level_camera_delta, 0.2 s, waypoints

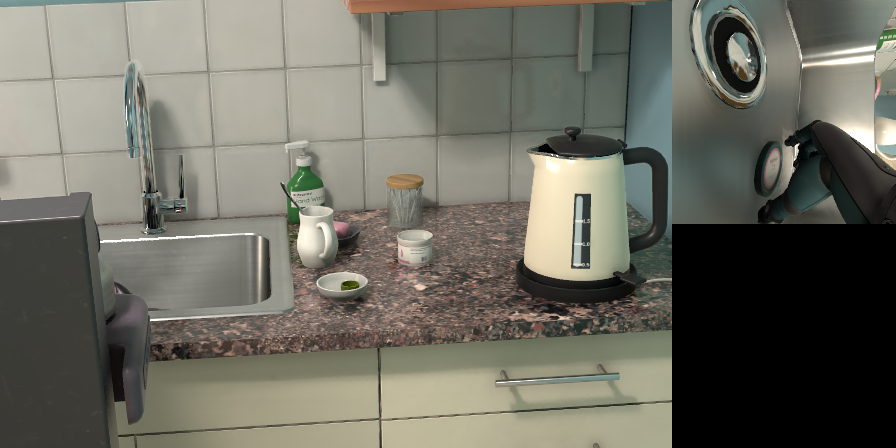R -313 896 1878, 55 72 -42, 61 0 79, 62, tips 15 -7 124, 15 96 126, 7 44 74, -10 40 66, -21 39 60. Camera 920, -1 31 95, 100 3 0

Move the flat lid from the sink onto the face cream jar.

R500512500500500500501t500500500i500505498m500500500r500500500l500500500
